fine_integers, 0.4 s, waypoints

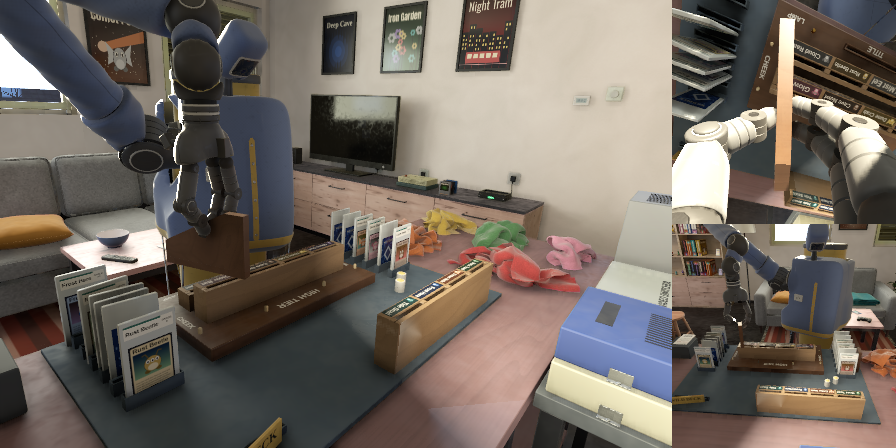R 625 -136 227, -2 3 -100, -67 74 4, 9, tips 0 -17 175, 15 15 178, -15 15 177. Base. Camera 1341 -219 436, -87 40 -28, 41 91 4
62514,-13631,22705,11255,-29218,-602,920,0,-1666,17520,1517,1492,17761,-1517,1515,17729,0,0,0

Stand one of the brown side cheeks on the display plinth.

64640,-17766,16735,6626,-30640,-650,0,0,1462,15803,1517,-1129,16487,-1517,-993,16555,-8,-3,3
